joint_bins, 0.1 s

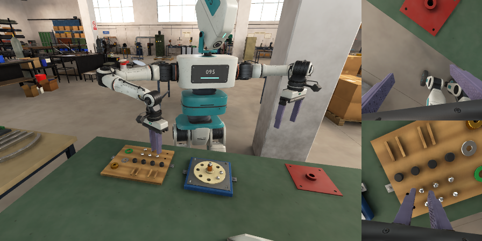R joints 93 71 -105 125 84 -79 103, 358 -299 49, 0 0 -100, -74 -67 0, 28. L joints 99 76 -87 122 -82 99 -109, 360 340 166, 0 0 -100, 43 -90 0, 128. Torso joints 370. Base. Camera 1061 -263 539, -90 10 -43, 11 99 1

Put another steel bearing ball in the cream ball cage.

123 126 126 126 123 133 129 55 128 128 128 128 128 128 128 255 128 128 128 128
